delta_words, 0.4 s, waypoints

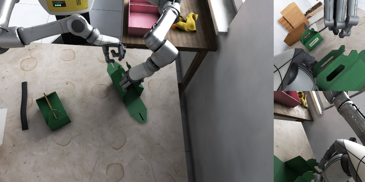R -19 778 582, 29 85 -44, 94 -16 30, 7, tips 17 35 122, 18 68 124, 7 48 74, -11 45 66. L 64 824 497, -1 100 0, 94 0 33, 52, tips 14 -24 134, 24 -92 137, 7 -93 135, -11 -98 131. Base. Camera 944, 8 87 48, 100 -9 0

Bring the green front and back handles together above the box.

R left 12 up 36 away 18 tipaway 0 open 1t500500500i500499500m500499505r500499505 L down 1 tipaway 0 close 4t498506500i500503499m500506500r500510501 B500500500
